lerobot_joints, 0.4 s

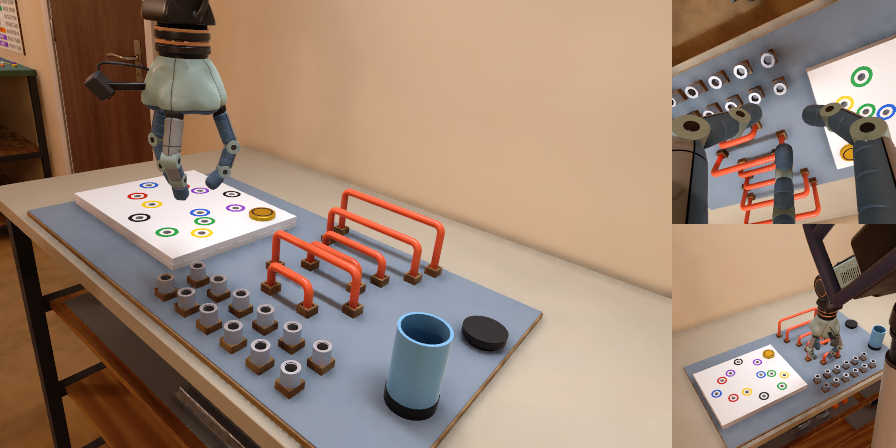R joints 2 1 121 0 48 -41, 361 -12 159, 1 0 -100, 78 63 1, 41, tips 0 -31 147, 24 14 146, -24 14 146. Torso joints 256. Base. Camera 51 -501 362, 72 57 -40, 65 -75 9
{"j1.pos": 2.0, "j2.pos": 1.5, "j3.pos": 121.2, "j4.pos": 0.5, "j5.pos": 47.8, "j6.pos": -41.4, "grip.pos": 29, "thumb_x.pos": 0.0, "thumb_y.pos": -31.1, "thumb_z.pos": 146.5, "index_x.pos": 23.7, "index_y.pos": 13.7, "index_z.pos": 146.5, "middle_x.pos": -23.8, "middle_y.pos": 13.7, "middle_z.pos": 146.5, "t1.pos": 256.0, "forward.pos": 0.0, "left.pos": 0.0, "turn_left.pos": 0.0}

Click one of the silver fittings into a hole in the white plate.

{"j1.pos": 2.7, "j2.pos": 1.6, "j3.pos": 127.0, "j4.pos": 0.5, "j5.pos": 41.9, "j6.pos": -28.3, "grip.pos": 29, "thumb_x.pos": 0.0, "thumb_y.pos": -29.1, "thumb_z.pos": 146.5, "index_x.pos": 24.8, "index_y.pos": 14.8, "index_z.pos": 147.0, "middle_x.pos": -24.8, "middle_y.pos": 14.9, "middle_z.pos": 147.0, "t1.pos": 256.0, "forward.pos": 0.0, "left.pos": -0.1, "turn_left.pos": 0.0}
